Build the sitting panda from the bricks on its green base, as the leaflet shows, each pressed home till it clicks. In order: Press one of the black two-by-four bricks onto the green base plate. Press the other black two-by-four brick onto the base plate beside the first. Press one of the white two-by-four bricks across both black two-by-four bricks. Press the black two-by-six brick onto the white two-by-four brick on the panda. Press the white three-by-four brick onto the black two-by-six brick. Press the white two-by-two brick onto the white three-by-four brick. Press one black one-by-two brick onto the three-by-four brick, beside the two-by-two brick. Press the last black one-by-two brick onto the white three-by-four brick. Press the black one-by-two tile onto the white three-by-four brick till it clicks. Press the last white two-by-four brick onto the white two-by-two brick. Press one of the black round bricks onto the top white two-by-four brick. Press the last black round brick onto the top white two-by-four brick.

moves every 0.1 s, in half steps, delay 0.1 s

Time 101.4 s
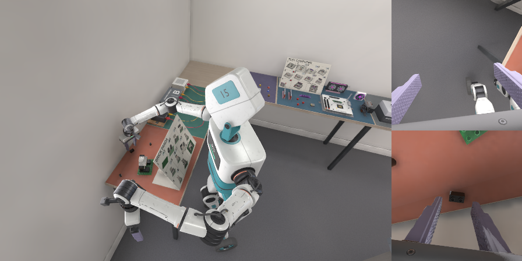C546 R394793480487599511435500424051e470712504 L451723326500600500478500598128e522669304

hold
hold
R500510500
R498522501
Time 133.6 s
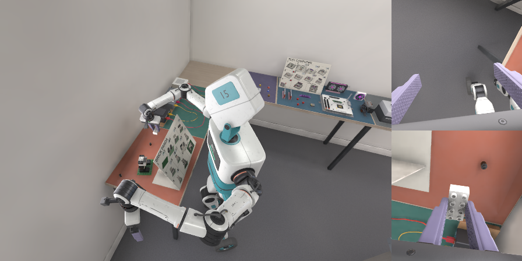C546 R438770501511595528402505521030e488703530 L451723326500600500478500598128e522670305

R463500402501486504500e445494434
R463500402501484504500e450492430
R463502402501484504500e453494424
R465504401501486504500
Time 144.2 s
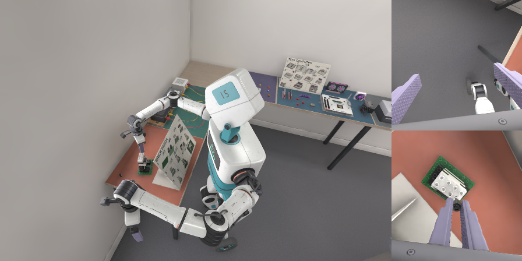C546 R422769454500600501449499586014e472704509 L451724326500600500478500598128e522670305

R500504500
hold
hold
R500508503
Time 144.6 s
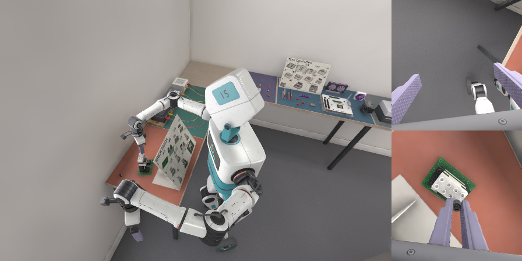C546 R422770453499600500449499586014e472704510 L451723326500600500478500598128e522670305

R500514503
R498516501
R498512501
R500506500
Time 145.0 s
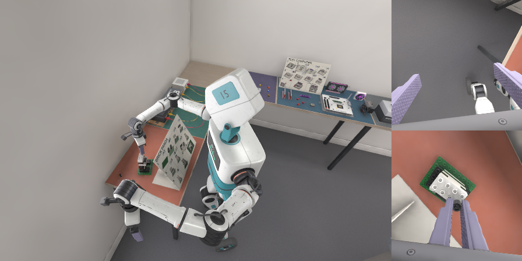C546 R422773454500600500449500586014e472705510 L451723326500600500478500598128e522670305

hold
hold
R500498500
R500494500
R500494497
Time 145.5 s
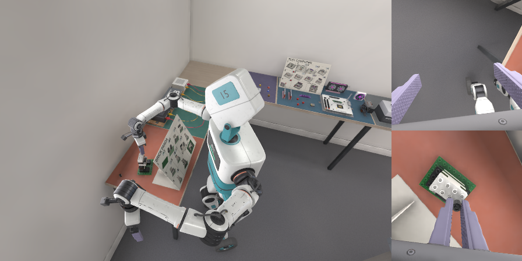C546 R422773454500600500449499586014e472706510 L451723326500600500478500598128e522670305

R500498497
R500504500
R500508500
R500508500
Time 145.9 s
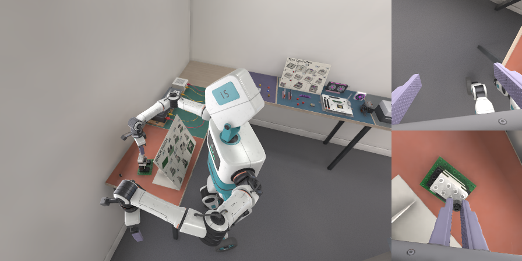C546 R422773454500600500449499586014e472705510 L451723326500600500478500598128e522670305

hold
hold
R500510500
R500516500
R500514500
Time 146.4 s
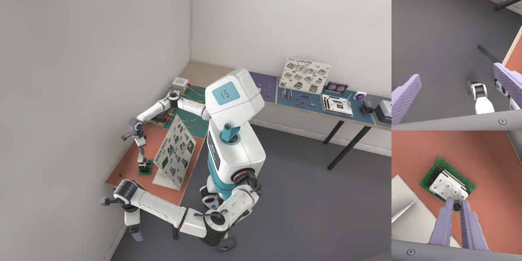C546 R422774454499600500449499586014e472706510 L451723326500600500478500598128e522670305

R500510500
R500504500
R500498500
R500496500
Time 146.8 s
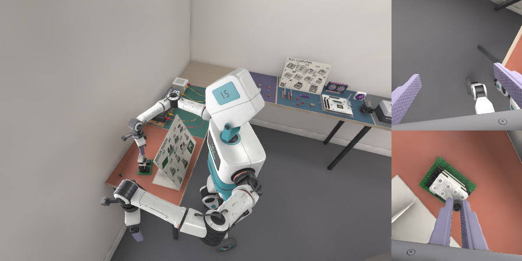C546 R422774454499600500449499586014e472706510 L451723326500600500478500598128e522670305

hold
hold
hold
hold
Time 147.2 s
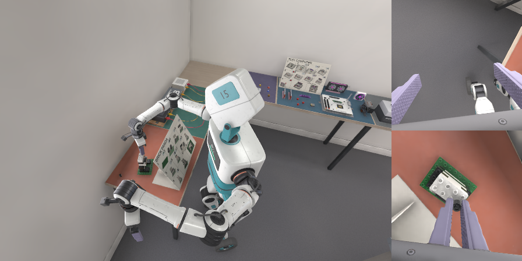C546 R422774454500600500449499586014e472706510 L451723326500600500478500598128e522670305

hold
R500500500500500500517
hold
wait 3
R500502500
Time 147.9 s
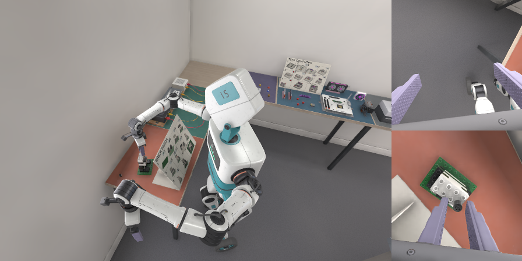C546 R422774454500600500449499586031e472706510 L451723326500600500478500598128e522670305

hold
hold
hold
Re500488500 Le502500499
Re499470498 Le502500499
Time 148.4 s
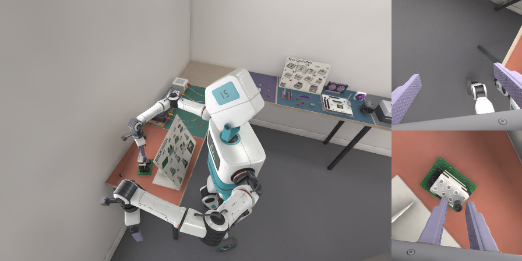C546 R422774454500600500449499586031e472706510 L451723326500600500478500598128e522670305

Re500458497
Re499454493
Re499454490
Re501456489
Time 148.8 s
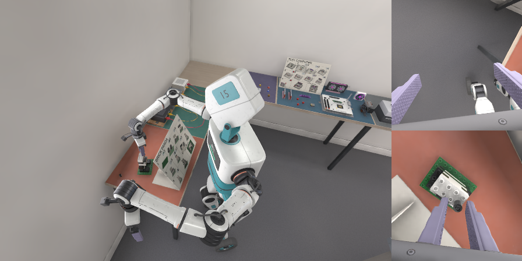C546 R422774454500600501449499586031e472698509 L451723326500600500478500598128e522670304

Re502460490
Re502458487
Re503454482
Re503456479
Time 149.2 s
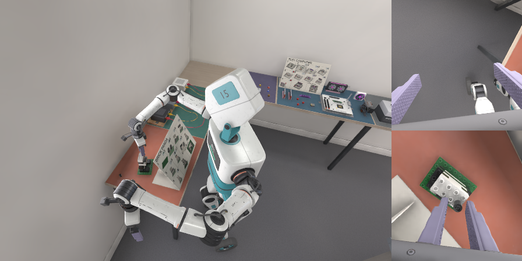C546 R422774454500600500449499586031e473688506 L451723326500600500478500598128e522670304

Re503462479
Re503474485
hold
hold
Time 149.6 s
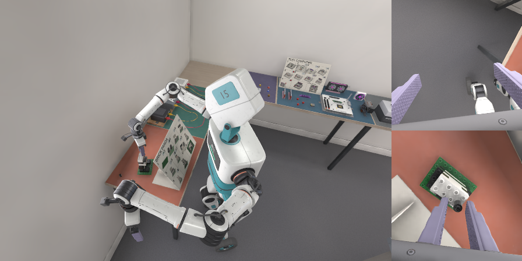C546 R422774454499600500449499586031e473680502 L451723326500600500478500598128e522670304

hold
R502488499e501504507
R502472499499500498500e503506513
R501456502e504508517
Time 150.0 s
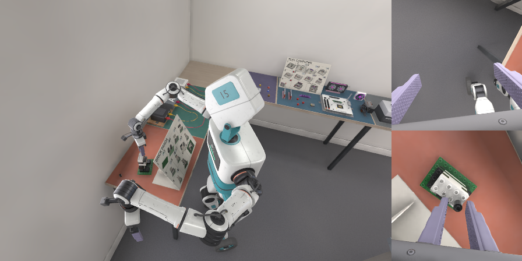C546 R422773453500600500449500586031e473680503 L451723326500600500478500598128e522670305

R498446501e506500513
R489456494e502492496
R478476484500502503504e494496484
R458506470496504511500e488506476
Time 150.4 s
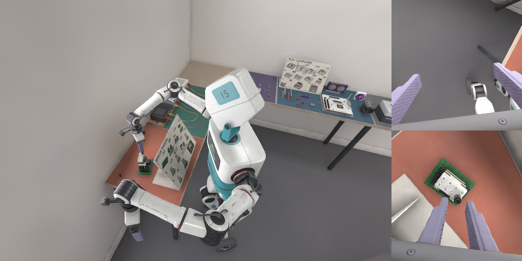C546 R421763453500600500449500586031e474680504 L451723326500600500478500598128e522670304

R442532460493506517500
R432548455491508521500
R430554452490508525500
R430558452488508526500
